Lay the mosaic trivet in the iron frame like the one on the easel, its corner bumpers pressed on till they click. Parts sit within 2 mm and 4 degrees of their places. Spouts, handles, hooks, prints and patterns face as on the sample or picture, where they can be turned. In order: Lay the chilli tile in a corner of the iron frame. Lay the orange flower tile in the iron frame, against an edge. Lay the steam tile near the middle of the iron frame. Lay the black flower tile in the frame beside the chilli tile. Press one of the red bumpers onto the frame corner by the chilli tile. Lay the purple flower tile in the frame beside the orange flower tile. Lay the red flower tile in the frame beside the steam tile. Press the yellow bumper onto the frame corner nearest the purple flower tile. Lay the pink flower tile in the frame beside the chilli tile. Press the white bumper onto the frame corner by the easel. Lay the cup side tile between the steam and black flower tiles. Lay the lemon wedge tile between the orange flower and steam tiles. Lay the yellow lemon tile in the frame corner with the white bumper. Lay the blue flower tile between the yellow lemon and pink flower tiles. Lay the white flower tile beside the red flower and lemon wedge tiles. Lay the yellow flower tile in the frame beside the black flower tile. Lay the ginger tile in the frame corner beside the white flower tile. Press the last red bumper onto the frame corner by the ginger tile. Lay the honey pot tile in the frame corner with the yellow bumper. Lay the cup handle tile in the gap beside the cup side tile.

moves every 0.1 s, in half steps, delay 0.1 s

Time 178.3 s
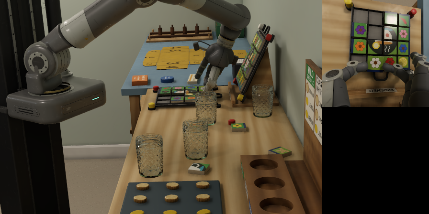C517 R535630718461591513507489599035t500470658i530605671m500528660r470605672e485532657

Ri500510493r500510493
Ri500510493r500510493
Ri500510493r500509493
hold
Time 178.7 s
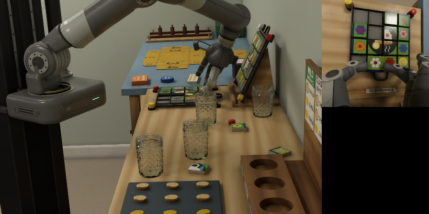C517 R535630718461591513507489599035t500470658i530619662m500528660r470619662e485532657

hold
R500504500500498498500
R500508500501496498500
R500514500502494500500
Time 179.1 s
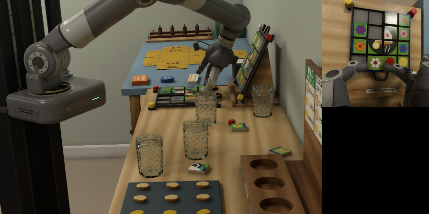C517 R535631718462592513506488599035t500470658i530622659m500528660r470622659e485532657

R500520500500496500500
R500520502
R500514500
hold
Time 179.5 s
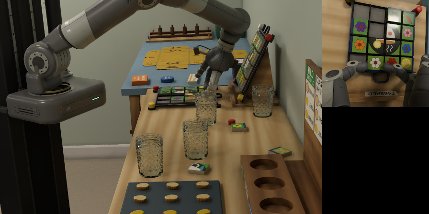C517 R534635718462591512504488599035t500470658i530622659m500528661r470622659e486534657

hold
hold
Rt500503499i500502498m500495498r500502498
Rt500501500i500499500m500499500r500499500
Rt500498500i500500501m500502500r500500501
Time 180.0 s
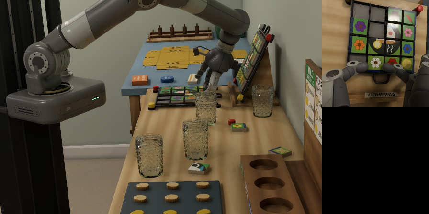C517 R534635718462592512504488599035t500470658i530623659m500529661r470622659e486534657

R500502500t500497500m500503500
Rt500495500m500505500
Rt500495500i500501500m500506500r500500499
Rt500496500i500502499m500506500r500501499
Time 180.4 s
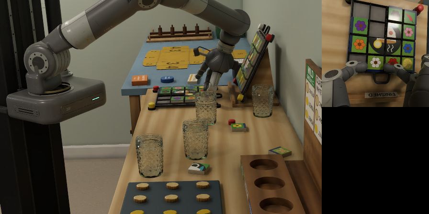C517 R535635718462592513504488599041t500467658i530622659m500531660r470622659e486534657

Rm500505500r500503498
Ri500501499
hold
hold
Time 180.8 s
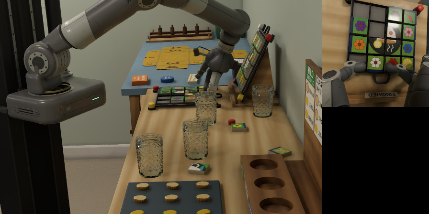C517 R535635718462592513504488599049t500464658i530624658m500536660r470624658e486534657

Rr500502498
R500492500m500499500
R500478500
R499454494500502500500e486482495
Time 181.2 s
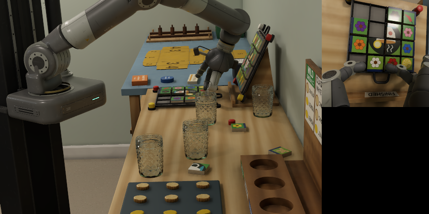C517 R535633718462592512504488599049t500464658i530624657m500536660r470623659e485533657

R497426486498506499500m500499500e473466492
R496410468493514498500m500499500e460450489
R494408450487524497500
R495420429484534496500
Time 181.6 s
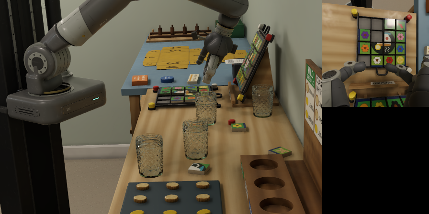C517 R534613710466593511518495598048t500464658i530624657m500535660r470623659e477523655

R495436413482544494500
R498454402480550493500
R503468396479554491500
R511480394481556490500
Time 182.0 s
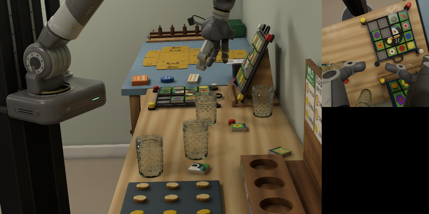C517 R534604691476597509550504587048t500464658i530624657m500535660r470623659e462510651

R514488391481558490500
R519496392483558488500
R526502395485558487500
R530510396488558486500
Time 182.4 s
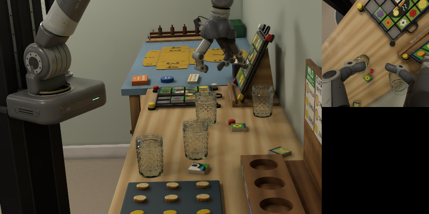C517 R538603667487599505583508555048t500464658i530624657m500535660r470623659e454506648

R535520399490558486500
R537528408490554486500
R536538421493546487500
R534548436495538489500e514518474
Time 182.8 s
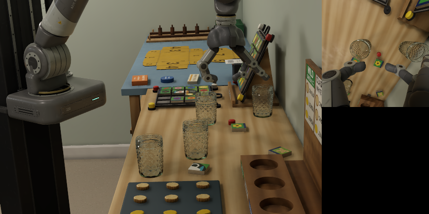C517 R547609647498600502599501517048t500464658i530624657m500535660r470623659e454507645

R528554448498532490500
R523566459498524492500
R519578470498518492500
R514576482499510494500
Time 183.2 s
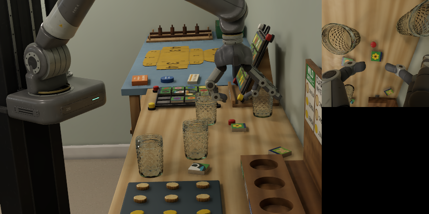C517 R552623637504600500600496496048t500464658i530624657m500535660r470623659e460513639

R504556493
R500530502500500498500
R500512502
R500502502
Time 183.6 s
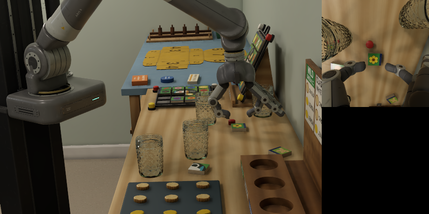C517 R553631636505600500600495494048t500464658i530624657m500535660r470623659e462515638

hold
hold
hold
hold
R500506498
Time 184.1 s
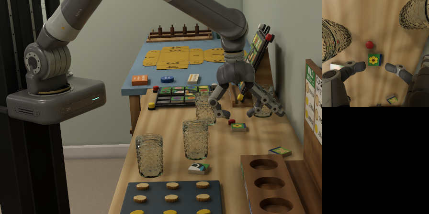C517 R553631636506600500600494494048t500464658i530624657m500535660r470623659e462515638

R500516498
R500526498499500502500
R500532498
R500528500
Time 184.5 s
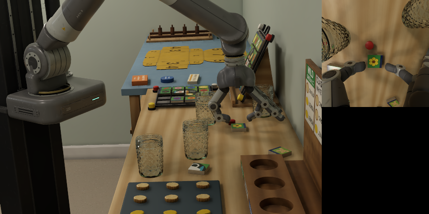C517 R553637636504600500600496494048t500464658i530624657m500535660r470623659e464518637

R500520498
hold
hold
R498500500
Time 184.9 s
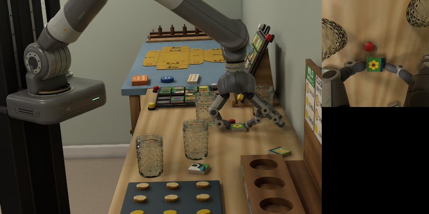C517 R553639635504600499600496494048t500464658i530624657m500535660r470623659e465519637

hold
Rt500503500m500495500r500502498
Rt500504500
Rm500495500
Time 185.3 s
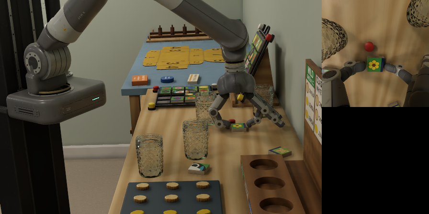C517 R553639636505600499600495494043t500465658i530624657m500532660r470622659e465518637

Rt500505500m500495500
Rt500506500m500495500
Rt500502499m500497499
Rt500502499i500497502m500495498r500500499
Rt500503498i500496503m500494497r500499501
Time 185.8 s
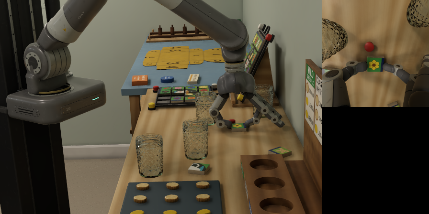C517 R553639636505600499600495494037t500468658i530624657m500529660r470622659e465518637

Ri500494505r500499501
Ri500495504m500495499
hold
Ri500497502r500499500
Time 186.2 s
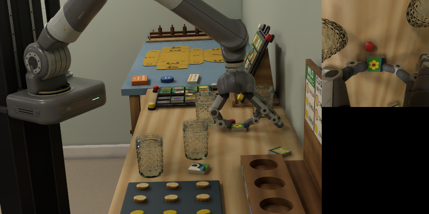C517 R553639636505600499600495494036t500469658i530618663m500528659r470620661e465518637

R500498500
R500484500
R500464500t500504499i500499501r500497503
R499430502500498500500i500498502m500494498r500495504
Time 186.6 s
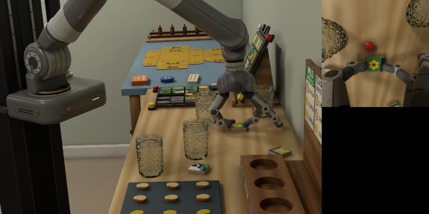C517 R553637636504600499600496494036t500469658i530616664m500528660r470618662e464517638

R497402505500494500500t500505498i500497502m500493497r500494504
R491390513500486500500i500496503m500492497r500498501
R485396522500476502500t500506498i500496502m500491496r500497502
R476424535499464502500i500496502m500490496r500496503
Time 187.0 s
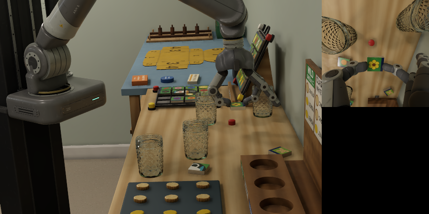C517 R551616638505600500600495502035t500469658i530612667m500528660r470613666e455509642

R468456547499452502500
R461482559497438505500t500507497i500497502m500488495r500495503
R457494568497428505500e473482509
R454500573499424504500t500508497i500496503m500487495r500496502
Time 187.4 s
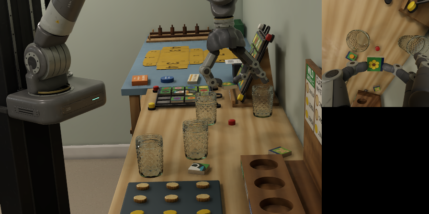C517 R544607649503600499591497542035t500469658i530608669m500528660r470608669e448503646

R451500570499424502500t500509497i500496503m500486494r500496502
R452500572499424502500
R452500574501424504500t500510496i500496502m500484493r500496502
R452500572501424504500
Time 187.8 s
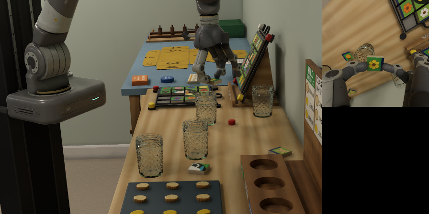C517 R533607665502600499552500586035t500469658i530604672m500528660r470604672e442499649

R453500569501424504500t500511495i500496502m500483492r500496502
R452500572501424504500i500496502m500482492r500496502
R454502571501426504500t500512495i500496502r500495503
R454502571501426504500i500496502
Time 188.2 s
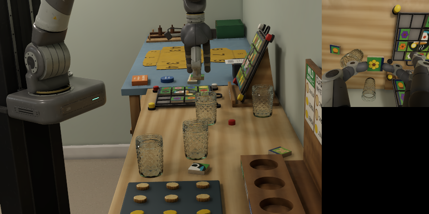C517 R523608681500600500496500600035t500469658i530599674m500528660r470599674e438497652

R452504574503424503500e494498501
R452510572503424503500e499500496
R453514569503424503500i500498501m500481491r500498501
R452518574503424503500
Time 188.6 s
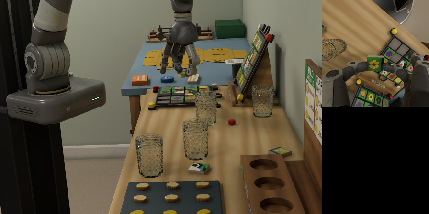C517 R512609696498600500441499581035t500470658i530596676m500528660r470596676e437496653

R452524574505424503500
R454534571505426503500
R455546569505428503500
R461562559505438503500
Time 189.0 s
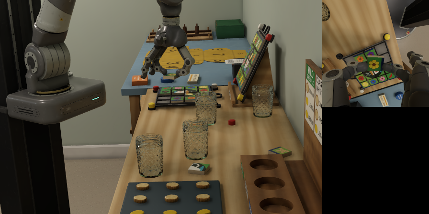C517 R502616713495600500406496535035t500470658i530595676m500528660r470595676e445500652

R472572544504454501500
R483562523502474501500
R492542508502490500500
R498520500
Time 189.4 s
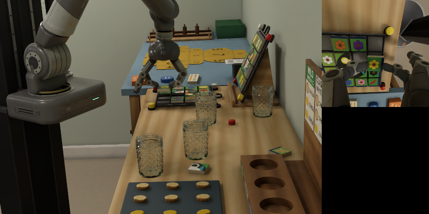C517 R496630721494600500400494506035t500470658i530595676m500528660r470595676e456506652

R500506500
hold
hold
hold
R500506500
